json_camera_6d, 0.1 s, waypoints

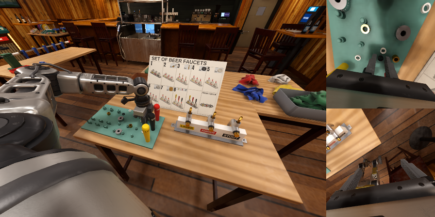R 423 88 126, 0 74 67, 82 38 -42, 110. L -93 66 579, 0 74 67, 27 -64 71, 24. Base. Head 34 42. Camera 461, 0 -74 -67
{"right": {"position": [0.423, 0.088, 0.126], "rotation": [0.567, -0.552, 0.612, 0.824, 0.380, -0.420], "gripper": 0.110}, "left": {"position": [-0.093, 0.066, 0.579], "rotation": [-0.962, -0.186, 0.200, 0.273, -0.644, 0.715], "gripper": 0.024}, "base": [0.000, 0.000, 0.000], "head": [0.602, 0.735]}

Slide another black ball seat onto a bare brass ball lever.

{"right": {"position": [0.422, 0.089, 0.126], "rotation": [0.567, -0.552, 0.612, 0.824, 0.380, -0.420], "gripper": 0.110}, "left": {"position": [-0.093, 0.066, 0.579], "rotation": [-0.961, -0.183, 0.208, 0.277, -0.645, 0.713], "gripper": 0.000}, "base": [0.000, 0.000, 0.001], "head": [0.600, 0.733]}
